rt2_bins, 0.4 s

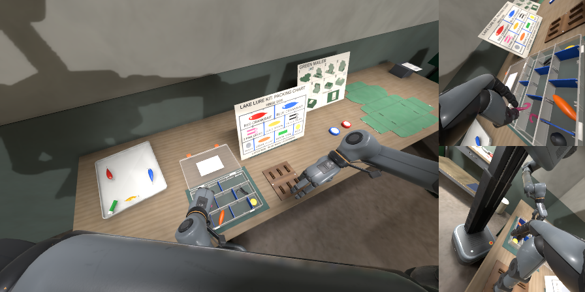R 376 -300 155, -6 5 -100, -50 86 7, 96, tips 17 -13 122, 29 105 124, 6 107 125, -13 40 66. L 305 85 87, 20 19 -96, -97 17 -17, 0, tips 17 -35 123, 24 -53 124, 6 -44 70, -13 -41 63. Base. Head 6 54. Camera 123 7 729, 58 6 -81, 10 -99 0

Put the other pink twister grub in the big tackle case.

0 128 128 128 128 128 128 0 128 128 128 128 128 128 128 128 128 128 128 128 128 127 113 128 128 128 255 128 128 128 128 128 128 128 128 128 128 128 128 128 128 128 128 128
